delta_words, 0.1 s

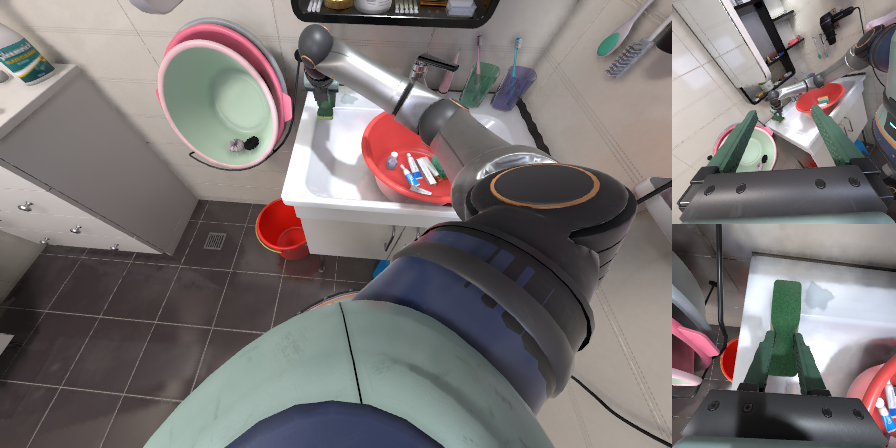R -29 401 630, 4 83 55, 100 0 -8, 28. L -269 105 88, 67 7 74, 67 39 -63, 80. Camera 539, 0 87 49, 100 0 0

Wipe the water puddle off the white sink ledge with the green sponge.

R right 9 down 16 away 18 tipaway 0 close 1 L right 0
